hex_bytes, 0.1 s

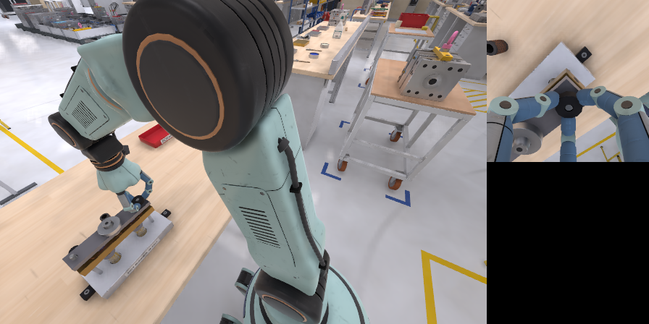R -303 451 303, 0 100 0, 97 0 -25, 23, tips 0 -19 144, 19 9 144, -16 10 144. Base. Head -66 45. Camera 1467, 0 70 71, 100 0 0

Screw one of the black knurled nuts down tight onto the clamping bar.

8058047F67FF8027C7D7E8007DE82381380F82C7DF80D827800800800800800
